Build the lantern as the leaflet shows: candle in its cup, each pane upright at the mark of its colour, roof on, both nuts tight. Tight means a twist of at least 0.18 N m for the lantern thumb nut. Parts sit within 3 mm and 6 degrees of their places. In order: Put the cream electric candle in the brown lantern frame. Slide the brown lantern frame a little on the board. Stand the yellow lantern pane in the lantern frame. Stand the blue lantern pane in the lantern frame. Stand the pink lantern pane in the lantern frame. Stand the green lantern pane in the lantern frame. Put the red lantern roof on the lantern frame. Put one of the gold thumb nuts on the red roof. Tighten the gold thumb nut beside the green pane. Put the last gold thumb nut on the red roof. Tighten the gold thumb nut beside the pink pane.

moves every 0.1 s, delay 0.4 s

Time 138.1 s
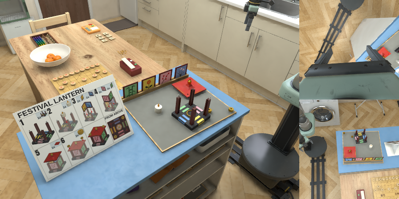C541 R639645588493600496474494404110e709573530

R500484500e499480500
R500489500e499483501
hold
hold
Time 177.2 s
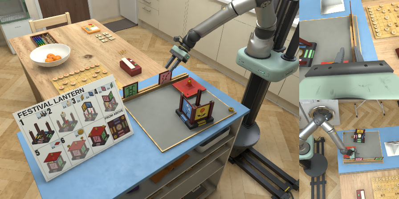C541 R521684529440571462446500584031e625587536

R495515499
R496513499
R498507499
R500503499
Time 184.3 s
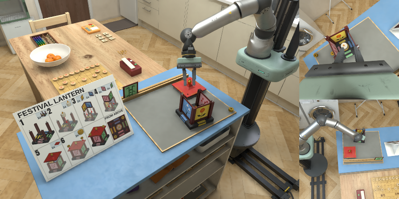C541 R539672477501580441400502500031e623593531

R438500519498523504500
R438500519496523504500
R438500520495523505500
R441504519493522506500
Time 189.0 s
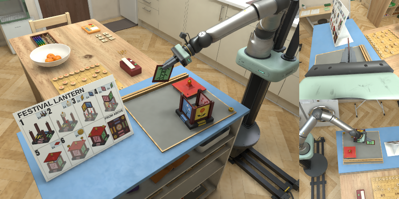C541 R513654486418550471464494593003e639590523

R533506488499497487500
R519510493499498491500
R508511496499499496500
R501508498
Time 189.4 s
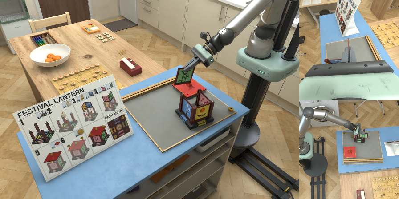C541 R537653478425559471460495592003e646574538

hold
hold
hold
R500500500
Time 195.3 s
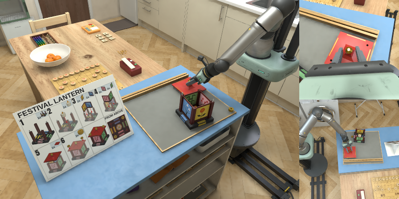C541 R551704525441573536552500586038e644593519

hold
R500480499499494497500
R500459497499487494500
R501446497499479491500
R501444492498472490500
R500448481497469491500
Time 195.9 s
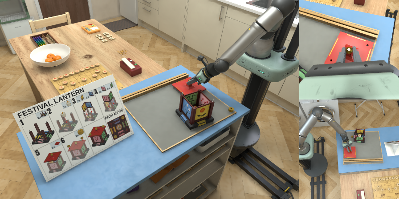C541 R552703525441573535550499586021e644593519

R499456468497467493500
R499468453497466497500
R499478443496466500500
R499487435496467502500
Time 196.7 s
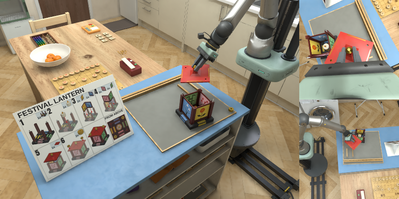C541 R552667501448583480466501594021e639565560

R499506461496484507500
R500510477497491504500
R501512490498496501500
R500508497
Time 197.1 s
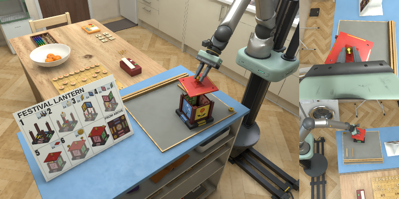C541 R551664473455577454429501571021e627571560

R500504500
hold
hold
hold
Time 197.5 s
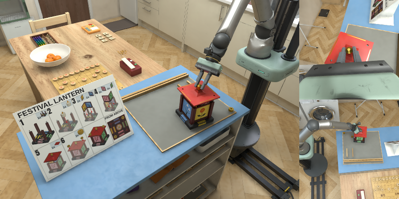C541 R551668464458573446421500561021e621576557

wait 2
R500504499
R501508499500501500500
R501508500
R500506500
R500506500
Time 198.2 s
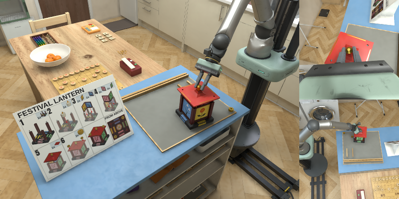C541 R551669464458573446421500562021e621576557

R500507500
R500507501
R500506501
R500504500
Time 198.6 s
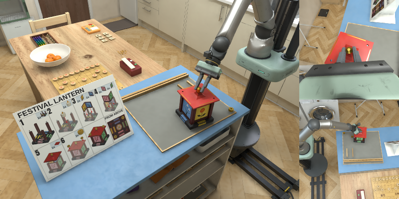C541 R551672464457573446422500562021e621577554

hold
hold
R500501500500500500517
hold
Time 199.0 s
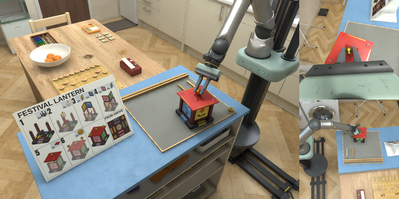C541 R551675464457573446422500562021e621578553

hold
hold
hold
hold
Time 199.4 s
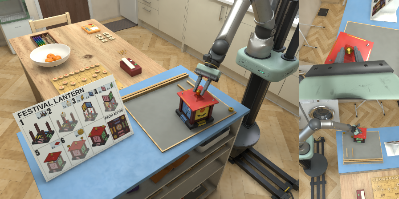C541 R551676464457573446422500562038e621578553

R502481502504497500500
R504462503507494501500
R505448506510493501500
R509443506512491500512
R519444508513489499500e507488524
R532450509514487499500
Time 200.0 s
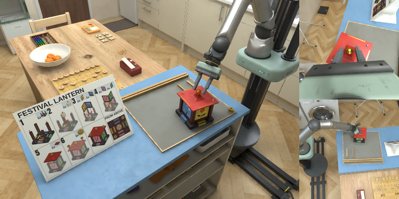C541 R552670465459575448420497560038e620577555

R546464509514487499500
R557479509513487498500
R562497510513487498500
R561514510513487498500
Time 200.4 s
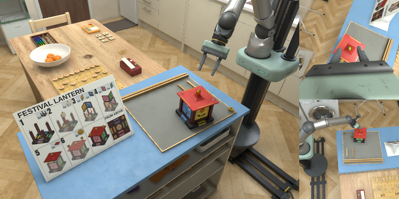C541 R558646468466583457412487546050e623571566

R552532508513486497500
R541547507513485496500
R528558505512485495500
R518562504511486495500e470519481
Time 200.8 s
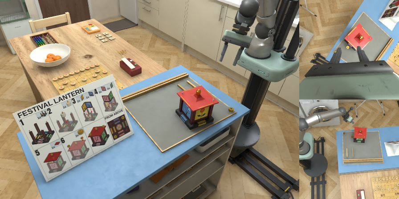C541 R583640473474591468405482524050e634564571

R511563503510487495500e466524478
R506562502509488496500e468528476
R503561502508488496500e470530475
R502558502507489495500e472531476
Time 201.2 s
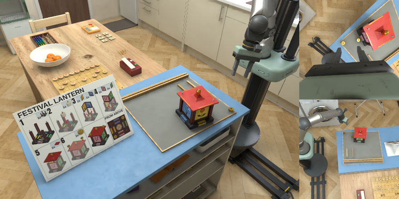C541 R599661475486597482401485499050e633566566

R501549502506491496500e477528480
R501539501504493497500
R501528501503495498500
R501518501502496499500
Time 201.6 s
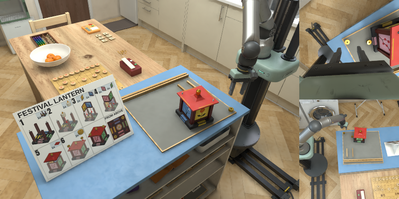C541 R602689476495600493403494479050e618578556

R500509500
hold
hold
hold
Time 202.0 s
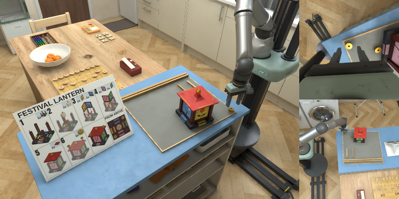C541 R602705477500600500405500469050e610589548

hold
R500509500500500499490
R500518500
R500518500
R501513500
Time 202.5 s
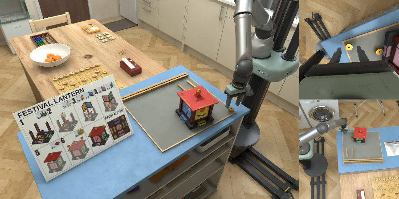C541 R602706477500600500405500467050e609591547

R500507500
hold
hold
R500500500500500500460
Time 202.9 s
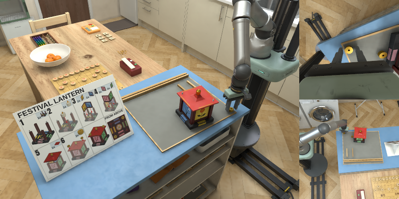C541 R602713477501600500405501467040e608594545

R500500500
hold
hold
hold
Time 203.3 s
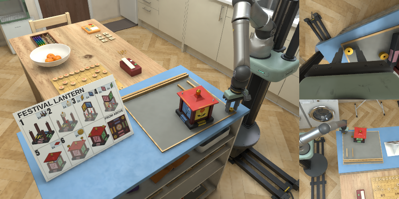C541 R602714477500600500405500467039e608595544

hold
R500481500500493500500
R500461500500485500500
R499447501500480500500
R496442500501477500500
R488440499501473500500e500487524
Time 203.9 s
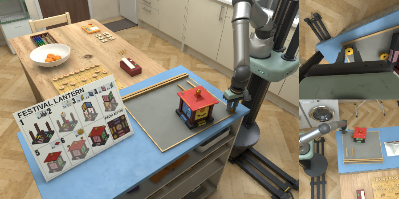C541 R602713477501600500406501466024e608595544

R478444499500471500500
R462455499500470500500
R451466497500469500500
R442479497500471499500
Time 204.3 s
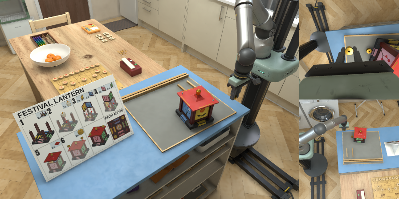C541 R601689477500600500422500437024e610586553

R438489497500474500500
R436495497500476501500
R437496497500476501500
R439496497500477501500
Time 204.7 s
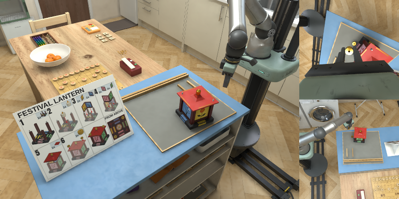C541 R583670476500600500459500409024e606587560

R443497496500479501500
R453502495500484501500
R464507494500488501500
R477510494500493501500
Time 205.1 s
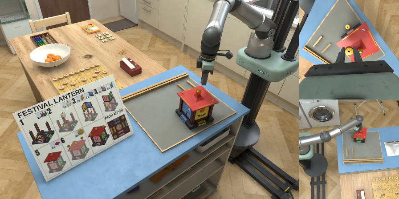C541 R555667475501600501495501400024e596600556

R488511494
R496507496
hold
hold
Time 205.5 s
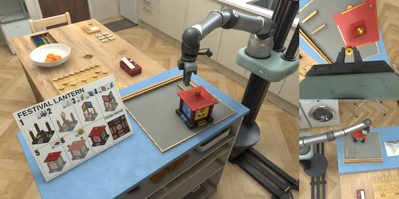C541 R537668473501600500518500402024e594617543

hold
hold
hold
hold
R500510500
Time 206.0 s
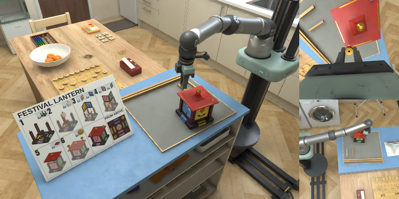C541 R535670472500600500519500402024e595622538

R500519500
R500518500
R500512500
R500508501
R500507500
R500505500
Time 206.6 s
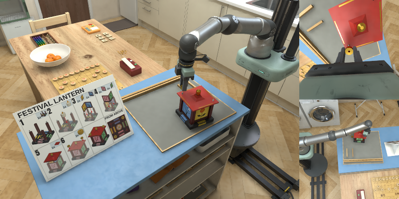C541 R535675472500600501519501402024e594623539

R500505500
R500503500
hold
hold
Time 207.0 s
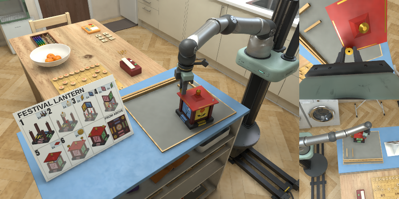C541 R535679472500600500519500402024e593623541

R500502500500524500500
R500502500500548500500e499500501
R500502500500556500500
R500502500500557500500
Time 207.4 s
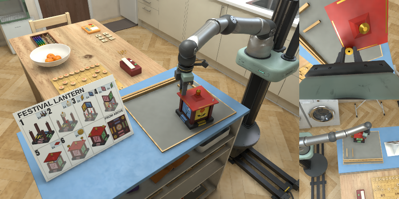C541 R535680472500600500519500402024e593624541

R500502500500558500500
R500502500500558500500
R500502500500557499500
R500502500500557499500
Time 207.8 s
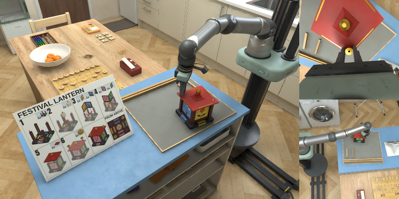C541 R535680472500600500452500412024e593623541

R500502501500558500500e500498500
R500502501500558500500
R501502501500557499500
R501502500501557499500
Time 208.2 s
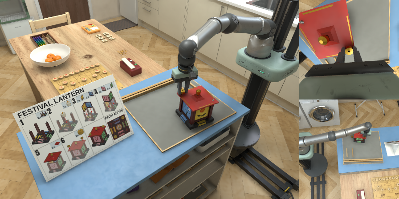C541 R535680472500600500402500480024e594622540

R501502500501557499500
R500502500500557500500
R500502500500558500500e500498500
R500502500500558499500
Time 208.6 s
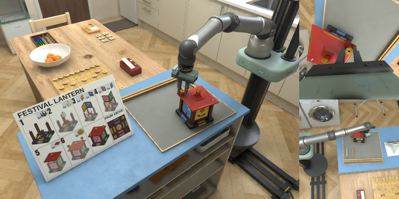C541 R535680472500600499422500563024e595620540

R500502500500557500500
R500502500500557500500
R500502500500557500500
R500502500500557500500
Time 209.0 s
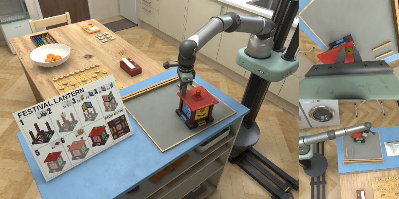C541 R535680472500600500499500600023e596619539

R500502500500557500500
R500502500500557500500
R500502500500557500500
R500502500500553500500e501500499
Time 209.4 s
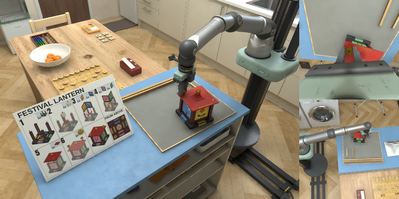C541 R535680472500600500576500565023e597618537

R500502500500533500500
R500502500500512500500
hold
hold
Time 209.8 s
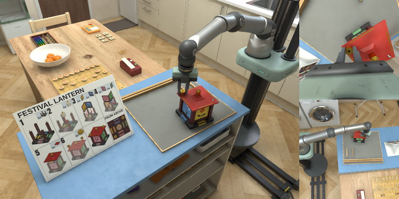C541 R535680472499600500599501485023e599618535

R500502500500500500511
hold
hold
hold
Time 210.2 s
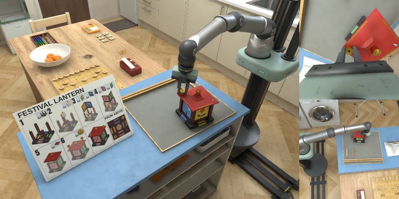C541 R535680472499600500594501465023e599618535

R500499500500496500500
R500500500500476500500
R500500500500455500500
R500500500500447500500
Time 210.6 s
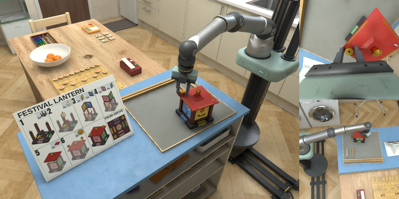C541 R535681472500600500594501465034e599618535

R500500500500446500500
R500500500500445500500
R500500500500445500500
R500500500500445500500
